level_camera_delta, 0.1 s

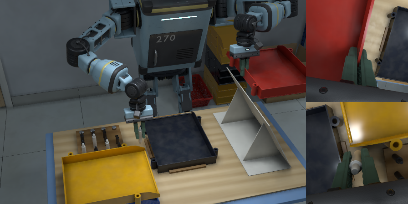R -52 1101 1223, 6 97 -24, -97 0 -24, 15. L 377 903 1388, 6 97 -25, -97 0 -23, 3. Base. Camera 1240, 0 60 80, 100 0 0

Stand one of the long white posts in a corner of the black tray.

R536504463499497500485 L500499500500500499498 B500500500
